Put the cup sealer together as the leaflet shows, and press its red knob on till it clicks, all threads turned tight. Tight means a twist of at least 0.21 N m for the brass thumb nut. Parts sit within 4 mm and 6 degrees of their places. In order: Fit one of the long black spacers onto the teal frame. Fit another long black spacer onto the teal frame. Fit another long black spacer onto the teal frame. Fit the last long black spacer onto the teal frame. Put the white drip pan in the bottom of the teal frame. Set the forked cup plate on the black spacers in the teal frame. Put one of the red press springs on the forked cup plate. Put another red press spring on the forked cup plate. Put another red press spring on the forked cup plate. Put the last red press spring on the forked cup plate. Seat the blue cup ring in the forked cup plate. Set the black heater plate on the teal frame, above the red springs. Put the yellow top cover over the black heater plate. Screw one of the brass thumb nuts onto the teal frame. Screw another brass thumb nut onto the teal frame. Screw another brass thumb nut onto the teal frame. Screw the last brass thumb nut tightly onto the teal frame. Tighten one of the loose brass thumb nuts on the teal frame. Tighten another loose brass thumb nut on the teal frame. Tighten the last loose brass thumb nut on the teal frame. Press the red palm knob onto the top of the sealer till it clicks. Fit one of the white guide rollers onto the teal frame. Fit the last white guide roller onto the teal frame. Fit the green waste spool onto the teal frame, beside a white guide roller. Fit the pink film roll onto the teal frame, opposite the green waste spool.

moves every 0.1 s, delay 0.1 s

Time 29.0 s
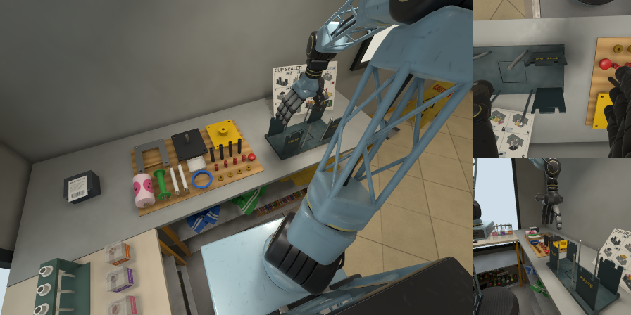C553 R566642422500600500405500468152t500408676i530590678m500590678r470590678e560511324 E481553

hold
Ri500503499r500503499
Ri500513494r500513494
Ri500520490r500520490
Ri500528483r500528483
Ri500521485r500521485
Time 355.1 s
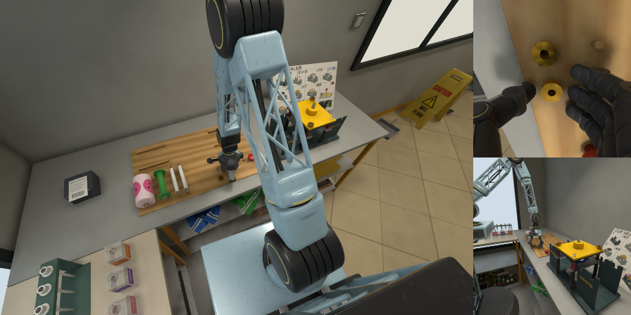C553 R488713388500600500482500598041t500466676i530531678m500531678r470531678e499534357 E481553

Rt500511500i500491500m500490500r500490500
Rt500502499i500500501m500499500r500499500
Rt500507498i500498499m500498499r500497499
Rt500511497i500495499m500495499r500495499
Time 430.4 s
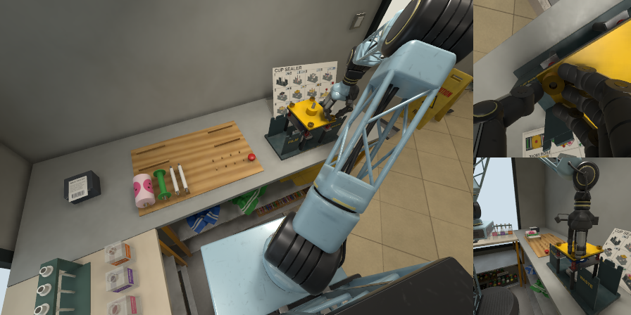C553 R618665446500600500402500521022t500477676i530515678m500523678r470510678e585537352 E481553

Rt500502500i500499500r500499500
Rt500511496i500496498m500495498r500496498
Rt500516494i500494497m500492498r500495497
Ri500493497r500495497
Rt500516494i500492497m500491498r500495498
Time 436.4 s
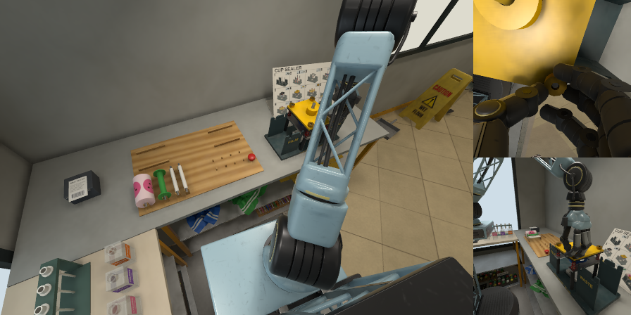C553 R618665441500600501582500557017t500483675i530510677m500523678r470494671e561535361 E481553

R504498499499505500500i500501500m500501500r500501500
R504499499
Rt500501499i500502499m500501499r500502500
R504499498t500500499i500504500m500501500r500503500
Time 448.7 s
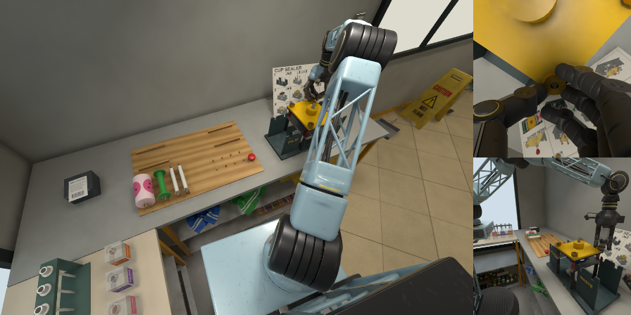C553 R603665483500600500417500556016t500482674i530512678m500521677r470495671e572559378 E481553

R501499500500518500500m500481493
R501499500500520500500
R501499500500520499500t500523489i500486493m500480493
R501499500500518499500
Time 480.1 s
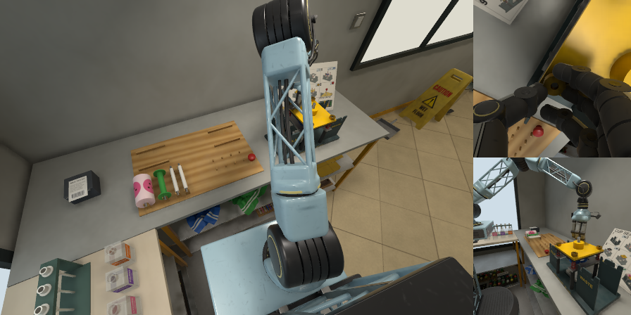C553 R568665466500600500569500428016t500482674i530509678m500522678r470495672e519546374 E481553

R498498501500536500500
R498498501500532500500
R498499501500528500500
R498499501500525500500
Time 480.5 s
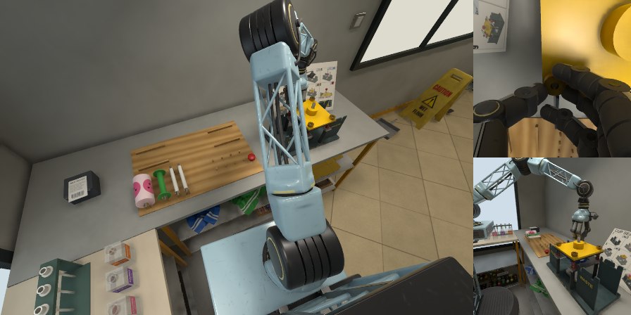C553 R568665467500600500527500404016t500482674i530508677m500522678r470495672e515549376 E481553

R498498500500521500500
R498499500500517500500t500524488m500479492
R498499499500512500500
hold
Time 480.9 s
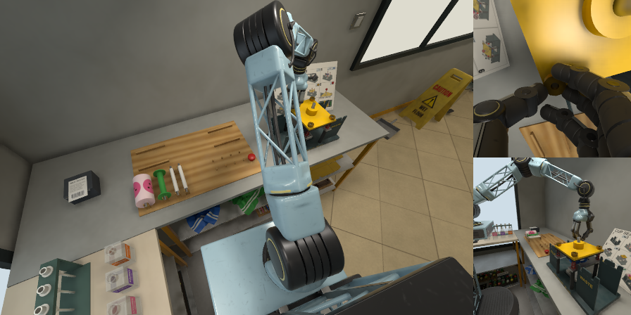C553 R567665468500600500501500400017t500482674i530507677m500523678r470495672e512551377 E481553

hold
hold
R498498499500504500500
R498498499500507500500
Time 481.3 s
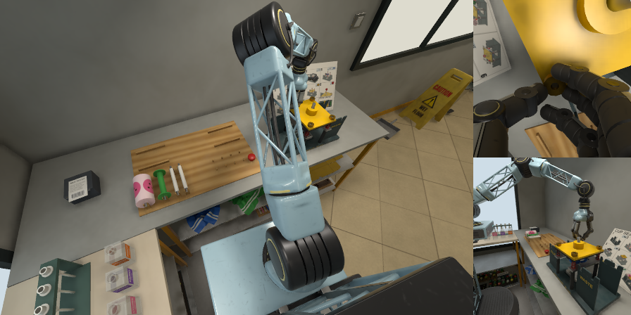C553 R568665468500600500497500400017t500482674i530507677m500523678r470495672e512551377 E481553

R497499500500511500500
R497499500500512500500
R497498500500512500500i500488494m500478491
R497499500500510500500
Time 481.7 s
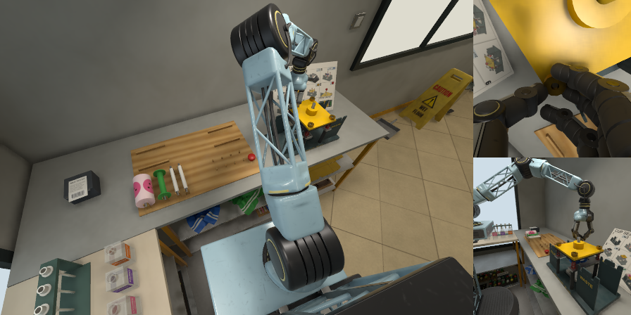C553 R568665469500600500483500401017t500482674i530507677m500523678r470495672e511553378 E481553

hold
R497499499500503500500
hold
hold
R499499499500500500500
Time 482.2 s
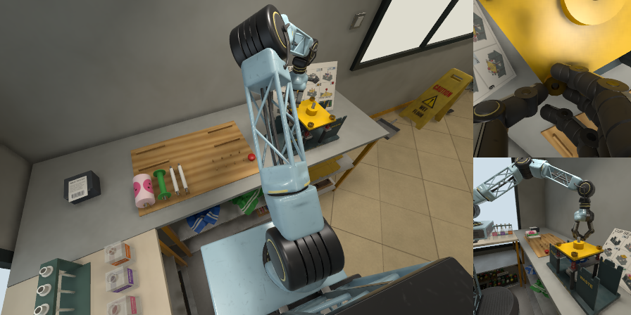C553 R568665469500600500479500402018t500483674i530507677m500524678r470495672e510553378 E481553

hold
Rt500523489m500476491
R499499500
R500500500500500500500
hold
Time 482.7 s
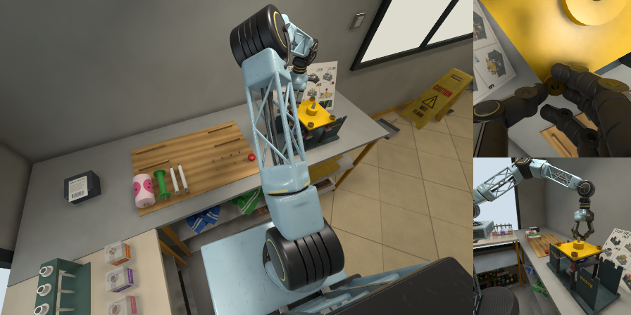C553 R568665469500600500480500402018t500483674i530507677m500524678r470495672e511553378 E481553

hold
hold
R499499499t500516493i500491496m500482494
R498499499500503500500t500505498i500497499m500495499
R497499499t500499500i500501500m500501500
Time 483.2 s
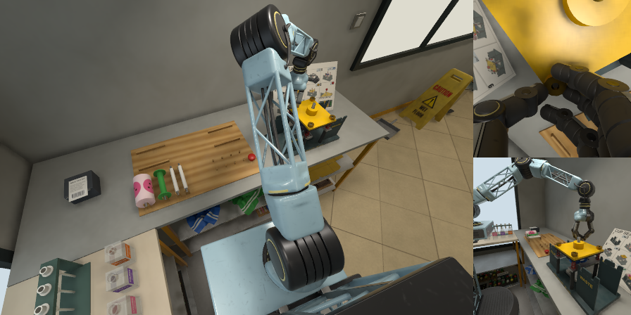C553 R568665469500600500480500402019t500482674i530507677m500524679r470495672e511553378 E481553

R497499499500503500500r500501500
R497499499i500501500r500502500
Rt500500499i500502500m500501500
Rt500498500i500505500m500503500r500504501
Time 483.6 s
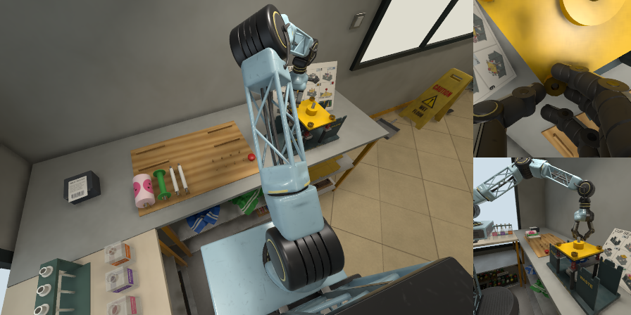C553 R568665469500600500478500402023t500479675i530507677m500526679r470496672e510553378 E481553

Rt500493500i500513500m500507499r500513503
R496499499t500487501i500522500m500509499r500523505
Rt500486501i500527500m500506500r500526505
Rt500493501i500521500m500502500r500520503
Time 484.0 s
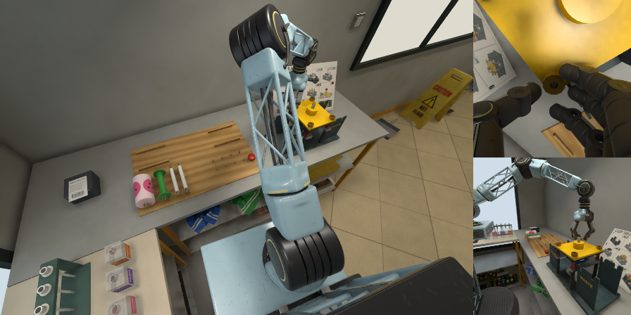C553 R567664469500600500478500403041t500469675i530526677m500534678r470516676e510553378 E481553

R501500500t500499501i500505501m500499500
Rt500502500i500496501m500498500r500505501
Rt500503500m500497500
Ri500496500m500497500
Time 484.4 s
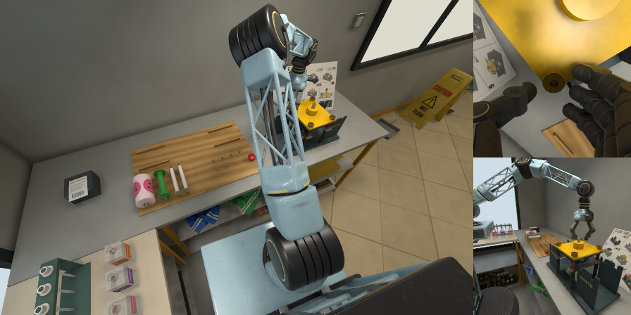C553 R567665469500600500477500403041t500468676i530531678m500532678r470528678e510553378 E481553

Rm500497500r500501500
Rm500497500
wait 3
R500498500
R500493500
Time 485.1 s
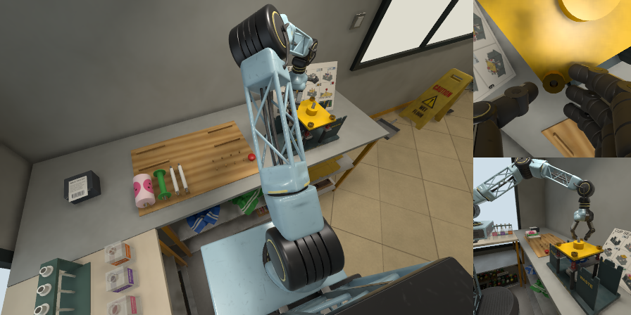C553 R567664469500600500477500403036t500469676i530529678m500529678r470528678e510553378 E481553

R500487500
R500486500
R500489500
R500494500
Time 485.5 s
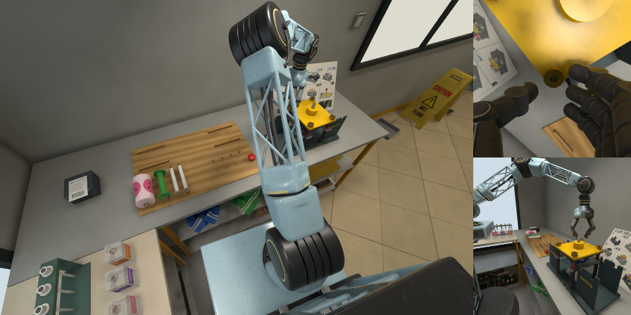C553 R567660469500600500477500403036t500469676i530529678m500529678r470528678e510551377 E481553

hold
hold
R500499500
R500494500
R500486500
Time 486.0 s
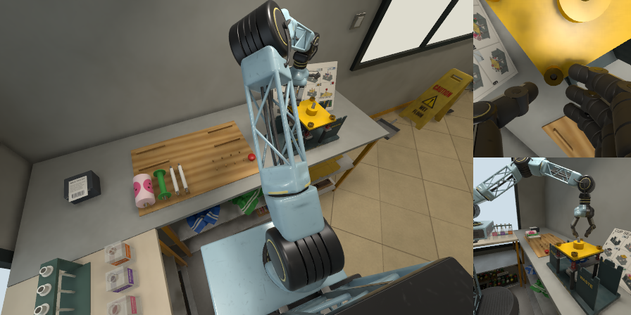C553 R567659469500600500477500403036t500469676i530529678m500529678r470528678e510550376 E481553

R501475498500497500500
R502468496500492500500
R504471493500483500500
R506480489500474500500
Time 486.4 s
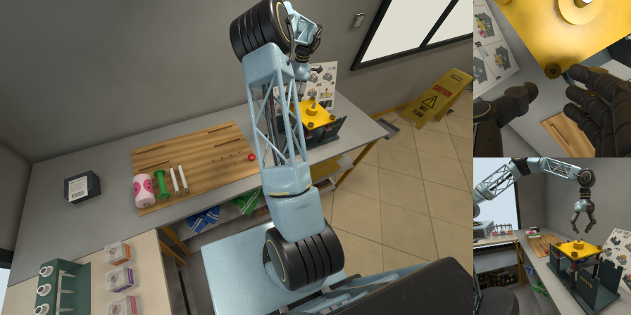C553 R568648468500600500485500401036t500469676i530529678m500529678r470528678e512545372 E481553

R508491485499466500500
R510498483499462500500
R511502483500459500500
R511503482500459501500
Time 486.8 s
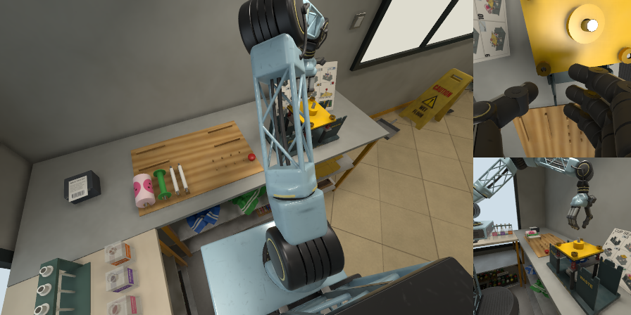C553 R571645462500600500534500406036t500469676i530529678m500529678r470528678e518537366 E481553

R510502482499459500500
R510502482499459500500
R509503482500458500500
R511503481500459501500
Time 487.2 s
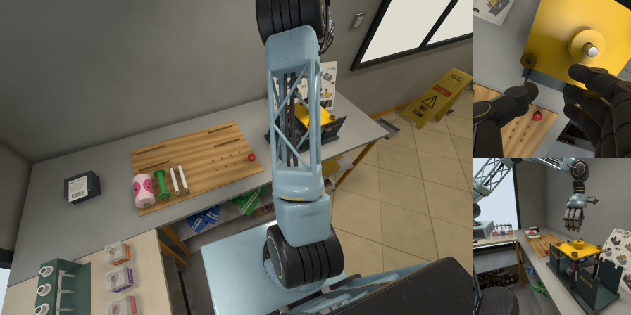C553 R576646454500600500581500441036t500469676i530529678m500529678r470529678e526531361 E481553

R511502482500459501500
R510502483499459500500
R510502482499459500500
R510502482500459500500
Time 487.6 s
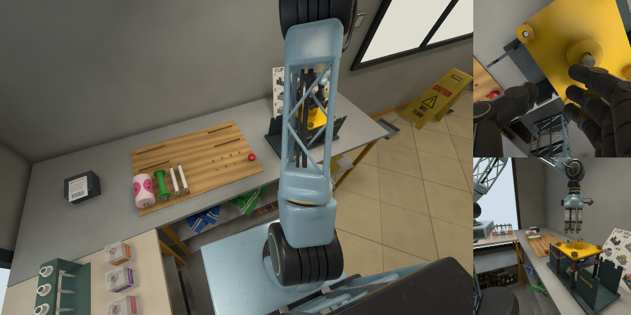C553 R580648447500600500600500496036t500469676i530529678m500529678r470529678e533526355 E481553

R511503482500459501500
R510502482500458501500
R510503482499458500500
R511502482500459500500
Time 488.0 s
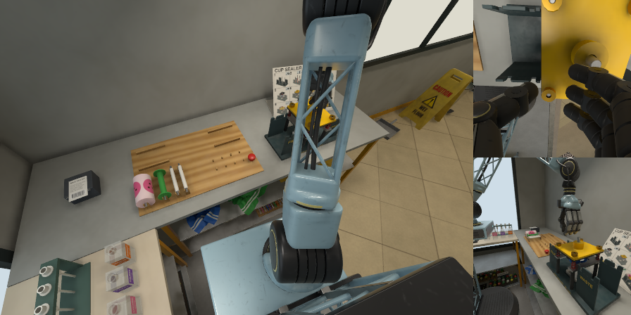C553 R584649439500600500585500553036t500469676i530529678m500529678r470529678e541522349 E481553

R510502482500460500500
R510503483500461501500
R508504485499466500500
R507508488499472500500
